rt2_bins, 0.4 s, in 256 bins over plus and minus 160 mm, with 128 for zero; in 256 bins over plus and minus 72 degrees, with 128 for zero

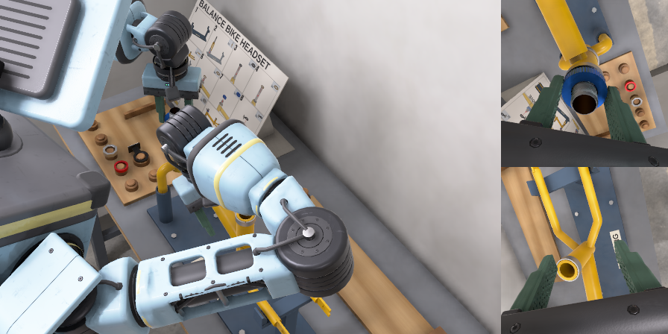R 381 -219 335, 18 -27 -95, -92 31 -26, 65. L 510 62 316, 0 -1 -100, -60 80 0, 46. Base. Camera -160 -758 1276, 51 46 -73, 68 -73 2

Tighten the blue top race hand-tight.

0 128 128 128 128 128 128 105 128 128 128 129 128 44 171 128 128 128
